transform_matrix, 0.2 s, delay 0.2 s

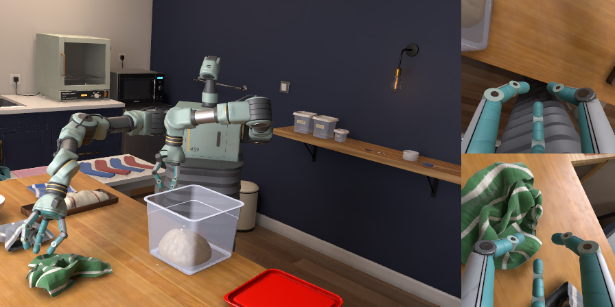R 757 -416 952, 59 -9 -80, -10 -99 4, 52, tips 0 -34 147, 29 17 147, -30 17 147. L 373 -111 1031, 5 -6 -100, 11 -99 7, 34, tips 0 25 147, 22 -12 147, -22 -13 146. Base. Camera 1942 76 1579, -97 1 -25, -1 100 9
right matrix: 0.801 -0.102 0.591 0.757 -0.060 -0.994 -0.090 -0.416 0.596 0.036 -0.802 0.952; gripper: 0.052; thumb: 0.000 -0.034 0.147; index: 0.029 0.017 0.147; middle: -0.030 0.017 0.147
left matrix: 0.992 0.110 0.054 0.373 0.113 -0.992 -0.061 -0.111 0.046 0.067 -0.997 1.031; gripper: 0.034; thumb: 0.000 0.025 0.147; index: 0.022 -0.012 0.147; middle: -0.022 -0.013 0.146
base: 0.000 0.000 0.000

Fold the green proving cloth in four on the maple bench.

right matrix: 0.802 -0.089 0.591 0.760 -0.042 -0.995 -0.093 -0.417 0.596 0.049 -0.802 0.933; thumb: 0.000 -0.033 0.146; index: 0.029 0.017 0.146
left matrix: 0.992 0.110 0.053 0.373 0.113 -0.992 -0.061 -0.111 0.046 0.067 -0.997 1.031; index: 0.021 -0.013 0.146; middle: -0.021 -0.013 0.146
